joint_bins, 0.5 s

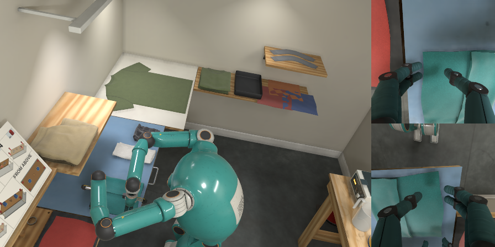R joints 120 3 -79 85 88 -90 6, 326 194 850, 8 -7 -99, -19 98 -8, 43, tips 0 -31 145, 12 29 146, -12 30 147. L joints 91 74 -64 111 -95 80 -20, 508 227 850, 13 -5 -99, 19 -98 8, 43, tips 0 31 145, 12 -30 147, -12 -30 146. Torso joints 401. Base. Camera -113 1119 2351, 17 -75 -64, -94 -33 13

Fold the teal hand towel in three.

123 130 125 133 122 133 121 87 128 128 128 128 128 128 128 128 128 126 124 125 124 126 128 126 87 128 128 128 128 128 128 128 128 128 128 128 128 128
